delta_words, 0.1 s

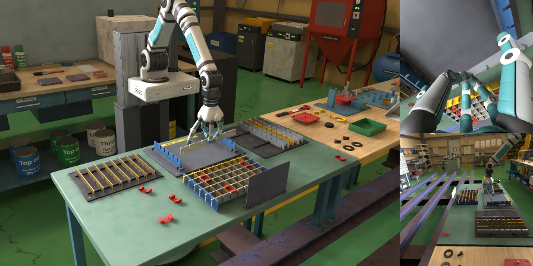R 60 611 1297, 2 100 -2, 65 -2 -76, 2, tips 0 -8 146, 89 -29 145, 6 7 147, -6 7 148, -89 -29 145. Base. Camera 703, 1 41 91, 100 -3 0

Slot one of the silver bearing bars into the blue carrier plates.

R left 10 down 7 near 10 tipnear 1 cw 4 close 2t500510494i500500500m492490493r507490493l500500500 B500500500
